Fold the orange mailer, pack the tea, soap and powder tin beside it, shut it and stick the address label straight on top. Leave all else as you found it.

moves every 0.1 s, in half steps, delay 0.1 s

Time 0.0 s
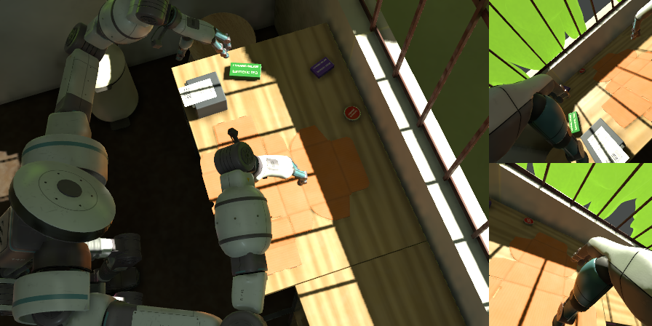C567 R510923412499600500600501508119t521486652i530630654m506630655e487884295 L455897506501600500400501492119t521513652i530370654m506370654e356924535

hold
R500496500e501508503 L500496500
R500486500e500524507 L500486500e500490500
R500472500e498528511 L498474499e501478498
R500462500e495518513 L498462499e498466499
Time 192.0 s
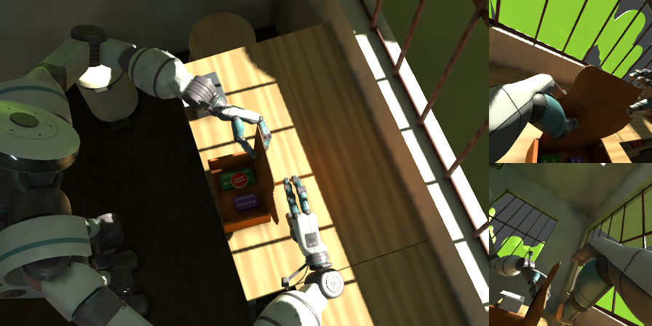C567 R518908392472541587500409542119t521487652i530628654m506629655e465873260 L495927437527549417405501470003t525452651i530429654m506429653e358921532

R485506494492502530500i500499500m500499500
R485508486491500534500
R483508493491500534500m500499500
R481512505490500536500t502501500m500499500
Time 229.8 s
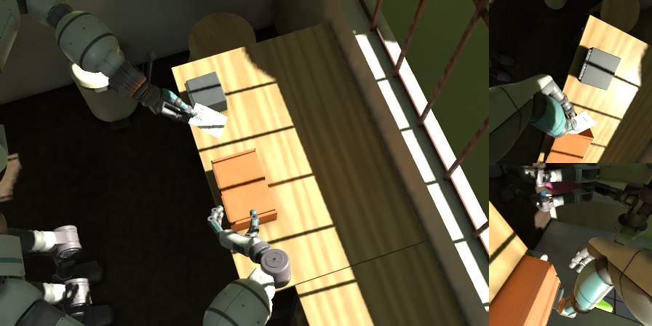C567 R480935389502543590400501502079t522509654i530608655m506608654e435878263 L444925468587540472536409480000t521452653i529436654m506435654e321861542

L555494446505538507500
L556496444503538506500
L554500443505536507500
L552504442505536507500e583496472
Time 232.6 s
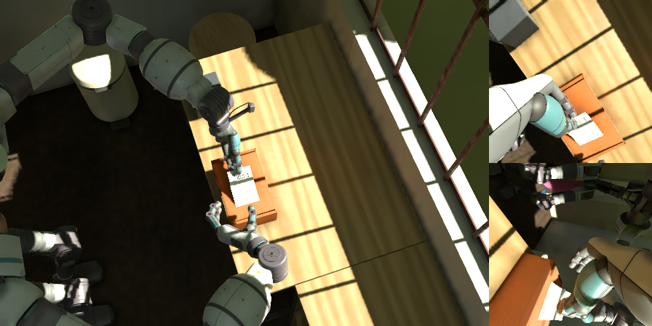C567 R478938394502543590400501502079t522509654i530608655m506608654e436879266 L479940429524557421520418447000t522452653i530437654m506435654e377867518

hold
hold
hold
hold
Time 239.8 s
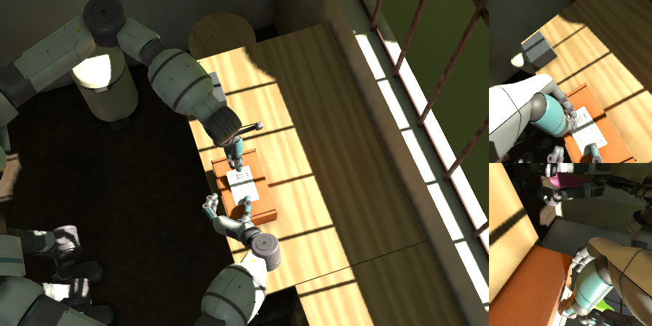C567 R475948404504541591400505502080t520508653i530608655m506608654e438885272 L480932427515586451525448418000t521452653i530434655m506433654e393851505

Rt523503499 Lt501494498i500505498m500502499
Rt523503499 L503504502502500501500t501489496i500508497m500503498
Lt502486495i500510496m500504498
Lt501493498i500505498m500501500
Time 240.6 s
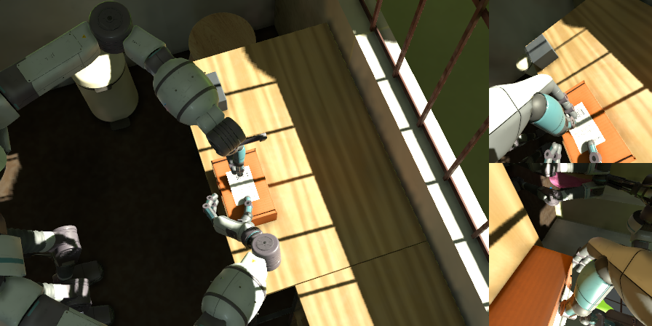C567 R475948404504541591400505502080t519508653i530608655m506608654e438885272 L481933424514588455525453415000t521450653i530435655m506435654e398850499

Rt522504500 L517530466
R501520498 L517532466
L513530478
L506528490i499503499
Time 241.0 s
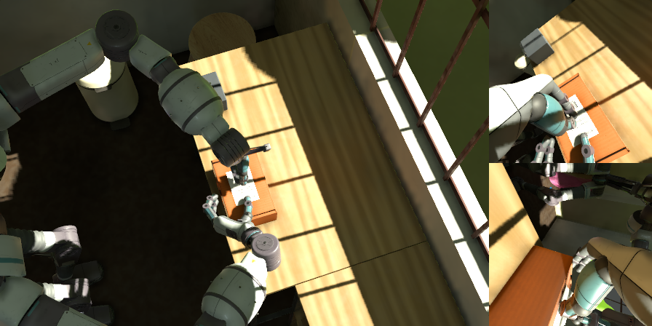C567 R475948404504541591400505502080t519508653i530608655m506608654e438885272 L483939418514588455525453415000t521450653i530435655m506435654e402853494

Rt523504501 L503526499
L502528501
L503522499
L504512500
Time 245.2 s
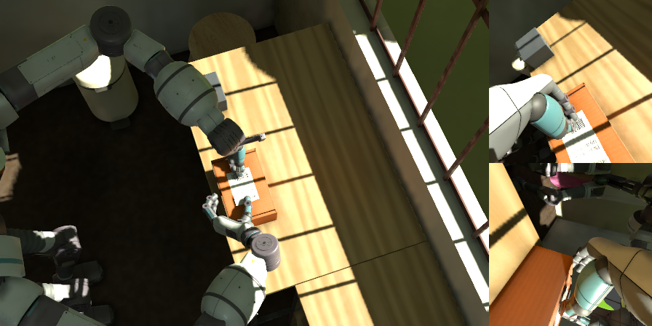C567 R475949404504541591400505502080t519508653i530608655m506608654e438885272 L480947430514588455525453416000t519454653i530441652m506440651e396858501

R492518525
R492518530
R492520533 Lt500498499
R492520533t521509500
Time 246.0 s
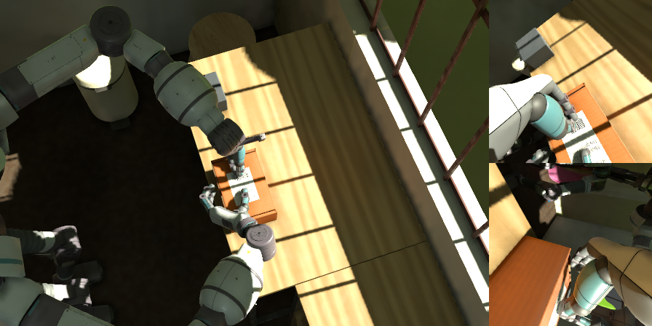C567 R472948412506542591400505504081t522507653i530608655m506608654e439886276 L480947430514588455525453415000t519454652i530441652m506440651e396858501

R492518530
R494518526t518510500
R496518519
R497518512t517510501
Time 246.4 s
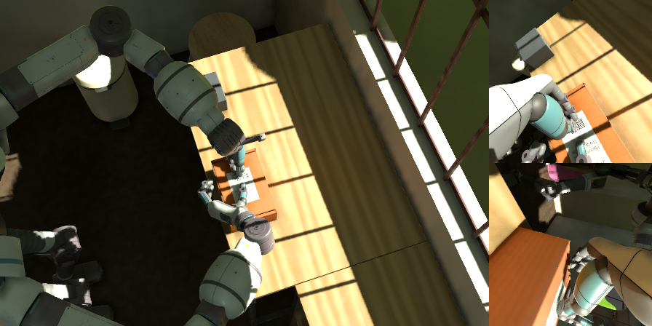C567 R471947416506542591400505504081t523507653i530608655m506608654e440887278 L480947430514588455525453415000t519454652i530441652m506440651e396858501

hold
Rt516509500
R500512507 L502510504
R501492505t515507500 L501490505
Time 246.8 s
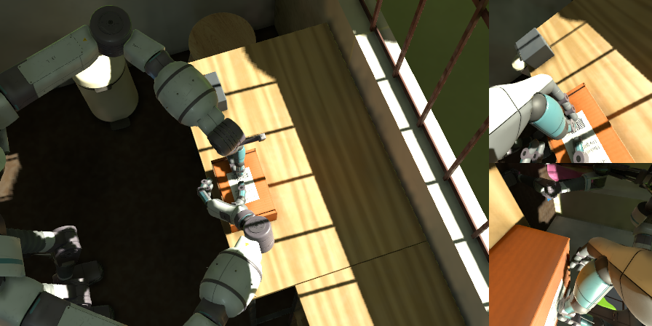C567 R471947417505542591400505503078t523510654i530608655m506608654e440887279 L480947430514588455525453415000t519454652i530441652m506440651e396858501

R502474497t515502500i500503500m500504500 L498468511t501500500i502490503m500493503
R504464481t511497500i500507500m500507500 L489452526t500515502i502478504m499482503
R509462457t505488500i500510500m500510501 L478448545t500536503i500469503m500469503
R516464428t491483500i500511500m500511500 L467454569t501542500i500460500m500458500
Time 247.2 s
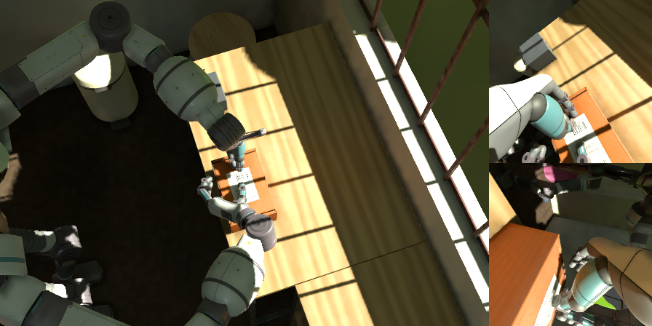C567 R471943416503543590400502502079t536512654i530611655m506611654e440884278 L480941434514588455526453415005t520456652i532429656m506431655e394855504

R521470408t486484499i500509500m500510500e479472441 L462458589t501531499i498473499e437472560
R523472405t487490499e477472440 L461460595t501515498i498482497e431472559
R523472405t492495499e475476444 L461462595m500494499e429476558
R522476404e473480447 L461462595e429480554
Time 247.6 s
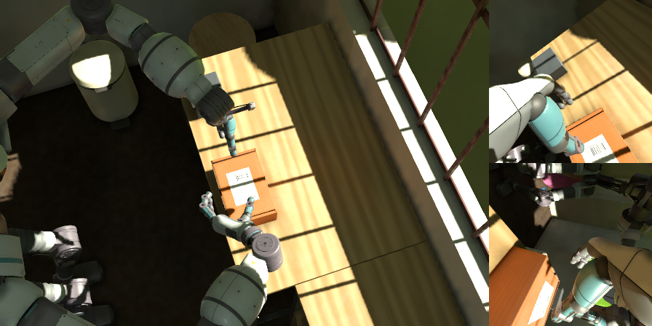C567 R476935398503543590400501503109t525494654i530623655m506623655e436879266 L472931450514588455525453415085t520496653i531391656m506390655e381849516

R524474403e474478450 L460460592t501500500
R524472403e475480455 L462460589
R524474403e474480457 L469470572t500499500i500501500
R525472406e475478460 L486484540t500499500
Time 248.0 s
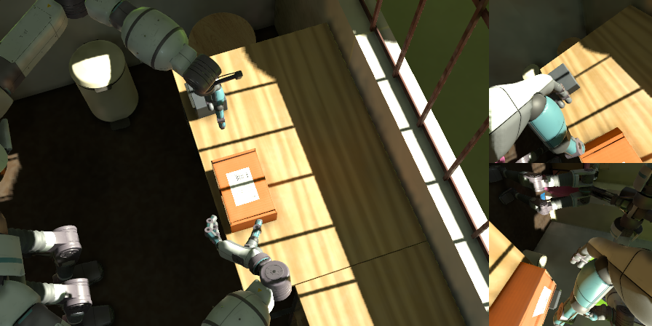C567 R480930378503543590400501502112t521492653i530624655m506624654e430874255 L464922470514588455525453415089t521497653i530387655m506388655e365845527

R521478420
R513490454 L501504498
hold
hold
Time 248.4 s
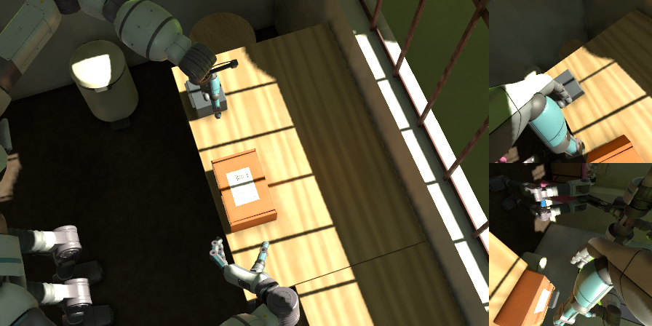C567 R485925361503543590400501503112t521492653i530624655m506624654e426871248 L462920475514588455525453415088t521496653i530388655m506388655e362844529

hold
hold
hold
R501502498
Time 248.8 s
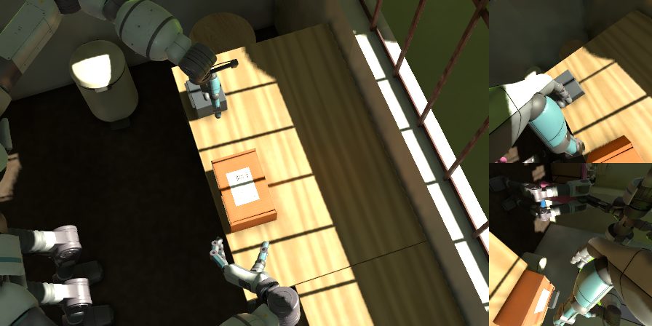C567 R485925362502543590400501502112t521492653i530624655m506624654e426871248 L462920475514588455525453415088t521496653i530388655m506388655e362844529

hold
hold
hold
hold
hold
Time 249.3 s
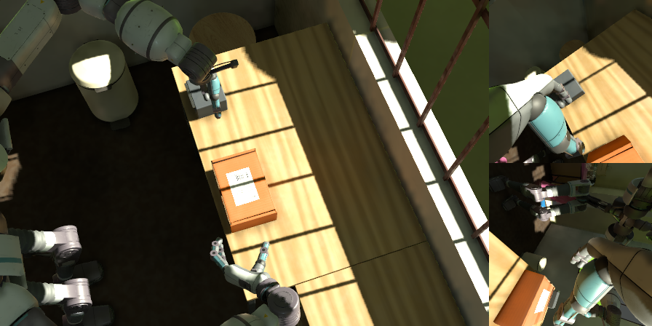C567 R485925362502543590400501502112t521492653i530624655m506624654e426871248 L462920475514588455525453415088t521496653i530388655m506388655e362844529

L498498499
hold
hold
hold
hold
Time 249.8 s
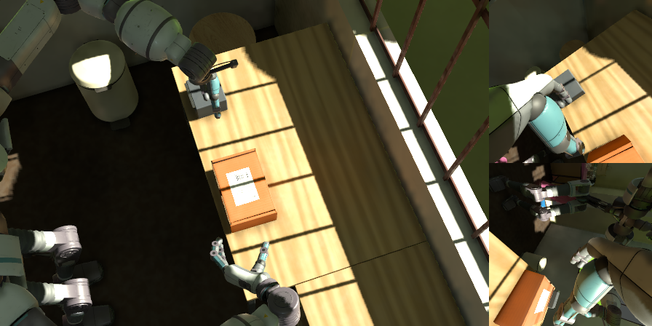C567 R485925362502543590400501502112t521492653i530624655m506624654e426871248 L461920475514588455525453415088t521496653i530388655m506388655e361844529

hold
hold
hold
hold
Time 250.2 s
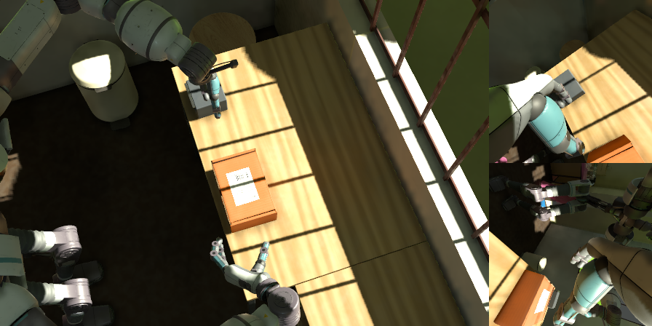C567 R485925362502543590400501502112t521492653i530624655m506624654e426871248 L461920475514588455525453415088t521496653i530388655m506388655e361844529

hold
hold
hold
hold
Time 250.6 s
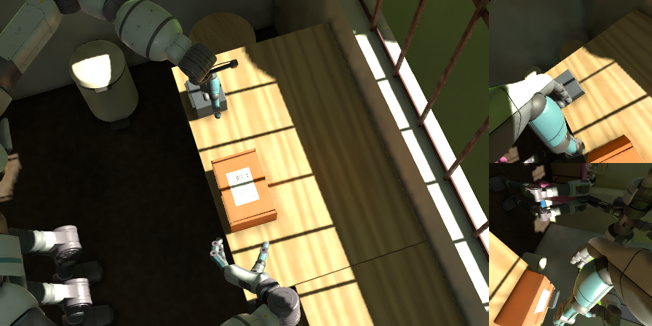C567 R485925362502543590400501502112t521492653i530624655m506624654e426871248 L461920475514588455525453415088t521496653i530388655m506388655e361844529

done
